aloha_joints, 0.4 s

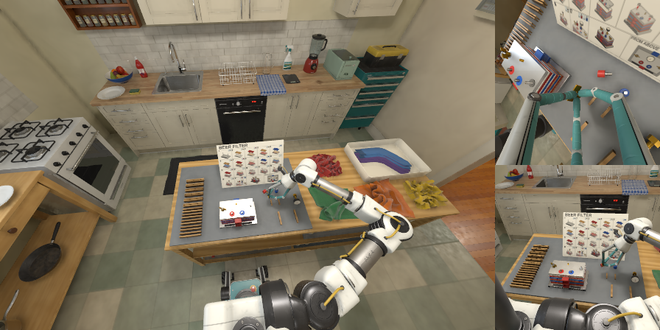R joints 96 68 -92 117 112 -68 129, 522 -200 120, 3 51 -86, 12 -86 -50, 5, tips 0 -8 197, 9 3 199, -9 3 199. Torso joints 347. Base. Camera 85 -18 1004, 60 -7 -80, -11 -99 0
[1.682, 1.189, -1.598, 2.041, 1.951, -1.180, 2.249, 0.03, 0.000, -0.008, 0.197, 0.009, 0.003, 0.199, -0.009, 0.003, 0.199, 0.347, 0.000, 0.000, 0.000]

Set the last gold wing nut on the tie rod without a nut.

[1.526, 1.232, -1.511, 2.049, 2.437, -0.944, 1.987, 0.00, 0.000, -0.006, 0.197, 0.002, 0.001, 0.196, -0.001, 0.000, 0.196, 0.347, 0.000, 0.000, 0.000]
